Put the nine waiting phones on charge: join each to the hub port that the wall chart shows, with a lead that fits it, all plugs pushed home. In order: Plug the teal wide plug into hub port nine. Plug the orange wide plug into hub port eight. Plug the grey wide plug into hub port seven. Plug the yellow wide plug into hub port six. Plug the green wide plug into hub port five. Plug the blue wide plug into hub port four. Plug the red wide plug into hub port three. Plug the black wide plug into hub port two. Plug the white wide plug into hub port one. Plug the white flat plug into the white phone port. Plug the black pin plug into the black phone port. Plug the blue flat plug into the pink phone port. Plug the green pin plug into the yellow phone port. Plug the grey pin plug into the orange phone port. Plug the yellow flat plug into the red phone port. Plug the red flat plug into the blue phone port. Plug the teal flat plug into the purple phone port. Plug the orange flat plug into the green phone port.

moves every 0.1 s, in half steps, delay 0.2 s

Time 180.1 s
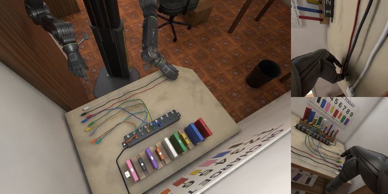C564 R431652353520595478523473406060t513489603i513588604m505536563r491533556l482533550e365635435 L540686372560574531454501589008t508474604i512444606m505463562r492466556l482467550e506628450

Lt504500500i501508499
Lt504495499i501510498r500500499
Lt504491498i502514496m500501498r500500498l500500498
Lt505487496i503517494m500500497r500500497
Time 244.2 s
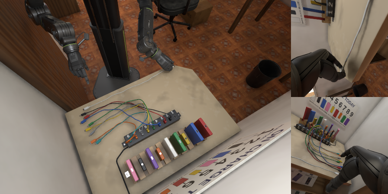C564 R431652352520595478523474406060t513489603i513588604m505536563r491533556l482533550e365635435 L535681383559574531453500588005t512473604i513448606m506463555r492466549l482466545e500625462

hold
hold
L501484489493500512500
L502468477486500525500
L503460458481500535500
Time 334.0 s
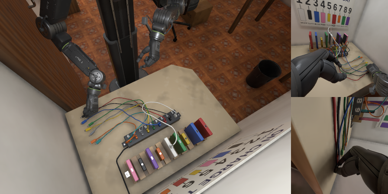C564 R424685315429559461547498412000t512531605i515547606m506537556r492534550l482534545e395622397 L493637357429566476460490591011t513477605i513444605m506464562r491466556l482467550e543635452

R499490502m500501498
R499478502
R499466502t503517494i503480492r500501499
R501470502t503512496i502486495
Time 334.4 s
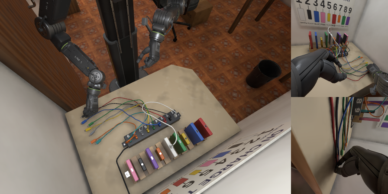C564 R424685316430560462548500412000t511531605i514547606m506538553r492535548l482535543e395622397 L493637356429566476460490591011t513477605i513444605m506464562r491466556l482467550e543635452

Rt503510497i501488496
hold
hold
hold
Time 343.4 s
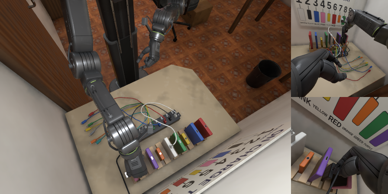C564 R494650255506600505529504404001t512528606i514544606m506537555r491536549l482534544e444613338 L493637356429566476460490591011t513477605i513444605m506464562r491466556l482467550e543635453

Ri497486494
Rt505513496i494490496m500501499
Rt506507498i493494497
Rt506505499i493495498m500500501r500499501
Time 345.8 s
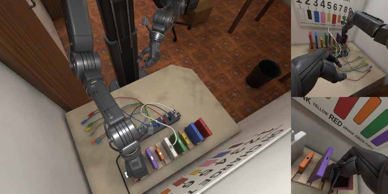C564 R494652255506600505529504404000t504531604i515542605m506538553r492536547l482535543e444613338 L493637356429566476460490591011t513477605i513444605m506464562r491466556l482467550e543635453

R501490502
R501484502
R501482502
R499482502t510518494i502485493
R499490504t510513497i501490496
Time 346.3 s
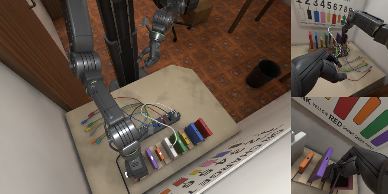C564 R494651255506600506529504404000t504531604i515542605m506538553r492536547l482535543e444613338 L493637356429566476460490591011t513477605i513444605m506464562r491466556l482467550e543635453

Rt511510498i500493497
Rm500499501r500500501
Rt512510499i501493497l500500501
hold
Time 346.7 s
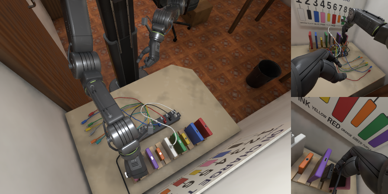C564 R494649255506600506529504404000t501532603i514541605m506538553r492536547l482535543e444612338 L493637356429566476460490591011t513477605i513444605m506464562r491466556l482467550e543635453

R501498504503500497500
R505498503510500491500
R507500502513500488500
R507502502513500488500
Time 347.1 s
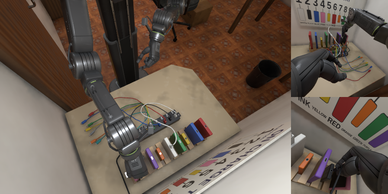C564 R494649255506600506529504404000t503530605i514542605m506537554r492536548l482535544e444612338 L493637356429566476460490591011t513477605i513444605m506464562r491466556l482467550e543635453

R505506503510500491500
R502504501507500494500
R501504502
R499504502
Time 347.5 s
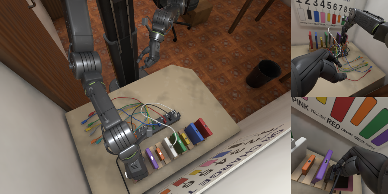C564 R495650255512598513529509405000t504530605i514543605m506537554r492536548l482535544e446611336 L493637356429566476460490591011t513477605i513444605m506464562r491466556l482467550e543635453

R499504504
R499506504
Rt509514496i502490496
Rt509516496i502488496
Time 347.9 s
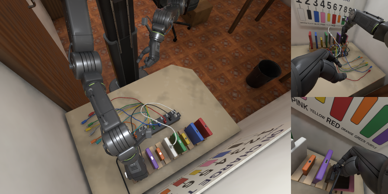C564 R495651255514598515530510405000t504530605i514543605m506537554r492536548l482535544e446610336 L493637356429566476460490591011t513477605i513444605m506464562r491466556l482467550e543635453

Rt509517495i502487495m500501499r500500499l500500499
Rt509518495i502485494
Rt510520494i503484493
Rt511521493i502484492
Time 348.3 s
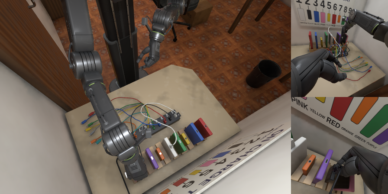C564 R495651255514598514530510405000t504530605i515542605m506537554r492536548l482535544e446610336 L493637356429566476460490591011t513477605i513444605m506464562r491466556l482467550e543635453

hold
R499504504t513521494
hold
Rt514517496i502488494
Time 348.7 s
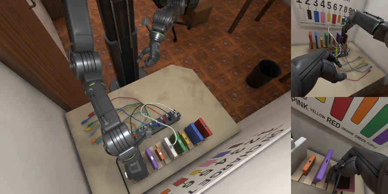C564 R495651255514598515530510405000t500532603i515539604m506538553r492536547l481535543e446610336 L493637356429566476460490591011t513477605i513444605m506464562r491466556l482467550e543635453

Rt515516496
Rt515517495i502486493
R499502502t515517495i502486493
R499504502
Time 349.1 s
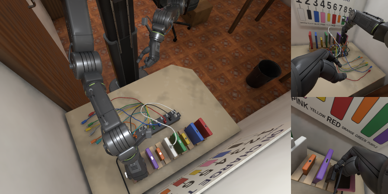C564 R495651255514598515529510405000t499536602i516538604m506538553r492536547l481535543e446610336 L493637356429566476460490591011t513477605i513444605m506464562r491466556l482467550e543635453

R499506504t515515496i502488494
R499506504t515515496i502489494
R499506504
R497506503
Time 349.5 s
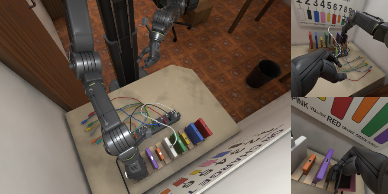C564 R495652255514598515530510405000t498539601i516534602m506538553r492536547l481535543e446611336 L493637356429566476460490591011t513477605i513444605m506464562r491466556l482467550e543635453

hold
hold
Ri500499500
R501502502
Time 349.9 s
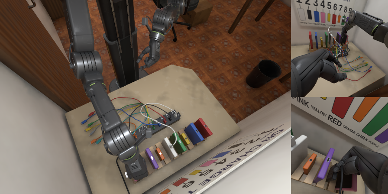C564 R495653255514598515529510405000t503546600i517525598m506540553r492536547l481535543e446611337 L493637356429566476460490591011t513477605i513444605m506464562r491466556l482467550e543635453

hold
Rt509505499
hold
hold
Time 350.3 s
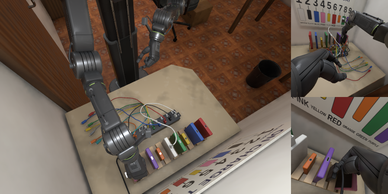C564 R495653255514598515529510405000t505548599i517525597m506540553r492536547l481535543e446611336 L493637356429566476460490591011t513477605i513444605m506464562r491466556l482467550e543635453

R501504502
R501506502
hold
R501508502
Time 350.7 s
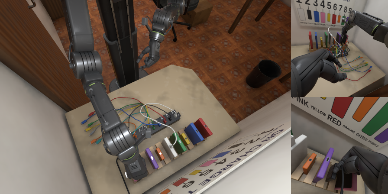C564 R495653255514598515529510405000t506548599i517524597m506540553r492536547l481535543e446611336 L493637356429566476460490591011t513477605i513444605m506464562r491466556l482467550e543635453

R501508502
hold
hold
R499508502
R499510502
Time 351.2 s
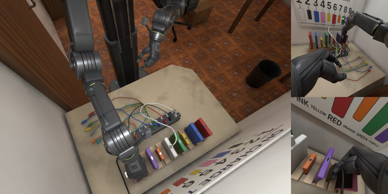C564 R495653255514598515529510405000t506548599i518524597m506540553r492536547l481535543e446611336 L493637356429566476460490591011t513477605i513444605m506464562r491466556l482467550e543635453

R499512502
R499514502
R499514502
R499516502
hold
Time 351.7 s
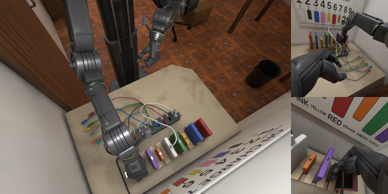C564 R495653255514598514529510405000t506548599i518524597m506540553r492536547l481535543e446611336 L493637356429566476460490591011t513477605i513444605m506464562r491466556l482467550e543635452

R499514502
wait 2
R499516502
hold
R497518503
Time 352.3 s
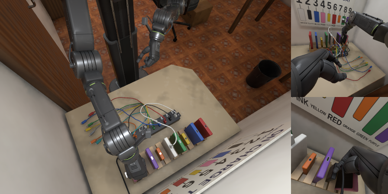C564 R495653255514598514529510405000t506549599i518524596m506540553r492536547l481535543e446611336 L493637356429566476460490591011t513477605i513444605m506464562r491466556l482467550e543635452

R497516503
hold
hold
R497510503t508503499i500502501
R497504503t506503499i500503502m500499500
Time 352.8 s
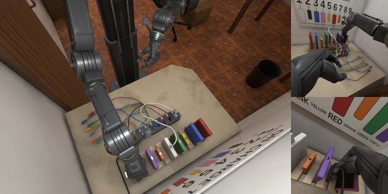C564 R495654255513598514530509405000t506549599i518524596m506540553r492536547l481535543e446611336 L493637356429566476460490591011t513477605i513444605m506464562r491466556l482467550e543635452

Rt505497502i498509505m500497502r500500501l500500501
Rt503485505i496522509m500496505r500499503l501498505
Rt502477505i495527508m500496508r500498507l500499505
Rt503475505i495534510m500496506r500499507l501499506
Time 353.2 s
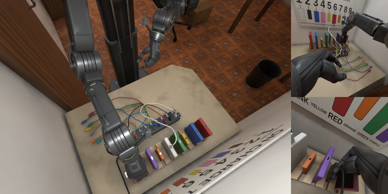C564 R495654255513598514530510405000t506548599i518523596m506540554r492536547l481535543e446611337 L493637356429566476460490591011t513477605i513444605m506464562r491466556l482467550e543635452

Rt505472506i494538511m500499506r500500506l500500505
Rt509468507i493542511r500500504l500500505
Rt514470507i494545510r500500503
R496506499t514483502i498518502l500500501
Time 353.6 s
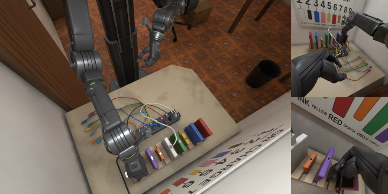C564 R495653255513598514530510405000t499534600i515539600m506536561r492534555l482533550e446611337 L493637356429566476460490591011t513477605i513444605m506464562r491466556l482467550e543635453

R496498499t504501500i501491500r500501499l500500499
R496490499t500513498i503478498m500500498r500500498l501500498
R496480499t498517497i503477496m500500497r500500497
R496470501r500500497l501500498
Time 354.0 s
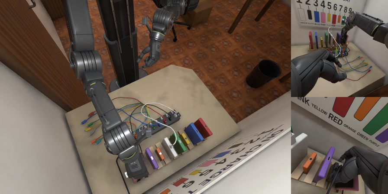C564 R495653255513598514530510405023t515514605i512563606m506536562r492534556l482533550e446611337 L493637356429566476460490591011t513477605i513444605m506464562r491466556l482467550e543635452

R497472503t500507499i501493498m500500497l501500498
Rt500503500i500498500r500500498l501500498
Rt499499501i499502501m500500497r500500498l500500498
Rt499499500i499501501r500500498l500500498
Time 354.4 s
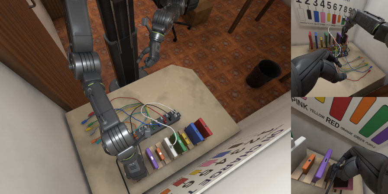C564 R494650255513598515529510405000t514528602i514545602m506536558r492533552l483533548e445611336 L493637356429566476460490591011t513477605i513444605m506464562r491466556l482467550e543635453

Rt500499500i500501501m500501498r500501498
R501498502t500496501i499508502m499500506r500501504l500501503
hold
R499496502t500498501
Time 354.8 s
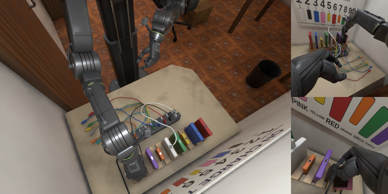C564 R495650255514598515529510405002t513527603i514547604m506537556r492534550l483533546e445611336 L493637356429566476460490591011t513477605i513444605m506464562r491466556l482467550e543635453

R496490501m500500502
R494482500r500500501l500499501
R494472500
R489464499498500501500
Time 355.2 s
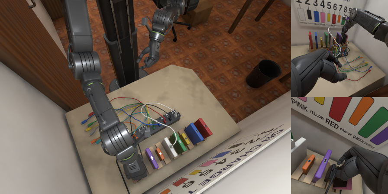C564 R494649255514598515530510405008t513524604i513554605m505536562r492534555l482534549e445611336 L493637356429566476460490591011t513477605i513444605m506464562r491466556l482467550e543635453

R470460496489498505500
R443464491480494512500
R414492491474490518500
R395524490472490520500 L502500499500502500500t500501500i500499500
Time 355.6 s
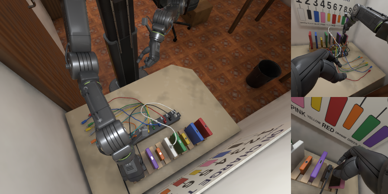C564 R491643254512599512530508405008t513524604i513554605m505536562r492534555l482533550e443610336 L493637356429566476460490591011t513477605i513444605m506464562r491466556l482467550e543635453

R386552492473490522500 L515500486502510501500
R386566494473490522500 L531498471505520505500
R388572502473490524500 L549496466508532506500
R391574512474488526500 L558492471508540508500
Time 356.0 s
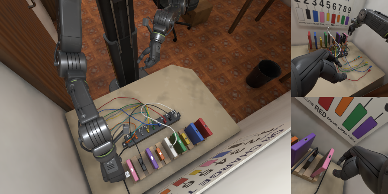C564 R473647251500600496535497406008t513525604i513554605m505536562r492534555l482533550e431613339 L494637355428566479463489592012t513478605i513443605m506463562r491466556l482467550e544635452

R394572528473488530500 L559492481507546510500
R396568546476488532500 L556492491505548511500
R405560570476488534500 L548500493499546513500
R418554592481488535500 L540512493491544513500
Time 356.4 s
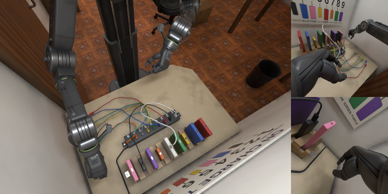C564 R454660253485597481543489410008t513525604i513554605m505536562r492534555l482533550e418617347 L503637350423563500486483598012t513478605i513443605m506463562r491466556l482467550e558630442

R433544608483488536500 L526528491479538514500
R447538621487490537500 L513540488469532517500
R454534627489490536500 L504546486463524517500
R457532630491492536500e454506604 L499546490460516513500
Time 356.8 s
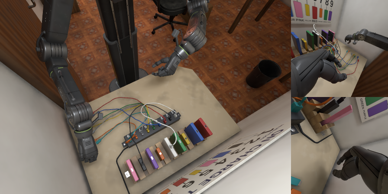C564 R440669267468589468552488415008t513525604i513554605m505536562r492534555l482533550e405620362 L509639349420558516512489599012t513478605i513443605m506463562r491466556l482467550e566625437

R455534629491492534500 L498534494471510508500
R456536624488492532500
R455536612490492530500
R459532599491492525500
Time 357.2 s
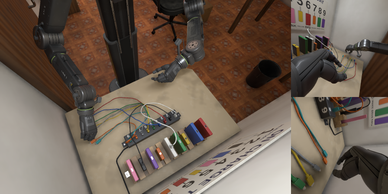C564 R432674289453579461558494419008t513525604i513554605m505536562r492534555l482533550e397622380 L508646347417554513522509597012t513478605i513443605m506463562r491466556l482467550e562627437

R466528580491494521500
R474524561492496517500
R482516540497498511500
hold
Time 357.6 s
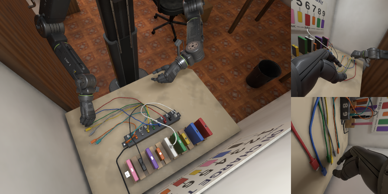C564 R426679304445570454562498422008t513525604i513554605m505536562r492534555l482533550e394621397 L508646347417554513522510597012t513478605i513443605m506463562r491466556l482467550e561628437

hold
hold
hold
hold
hold
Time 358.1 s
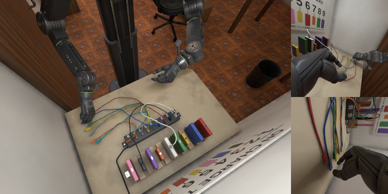C564 R424681308442567453563500422008t513525604i513554605m505536562r492534555l482533550e394621402 L508646346417555513522510597012t513478605i513443605m506463562r491466556l482467550e561628436

L499498504
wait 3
R501510502498500501500
R501522502
R501528504
R503526503
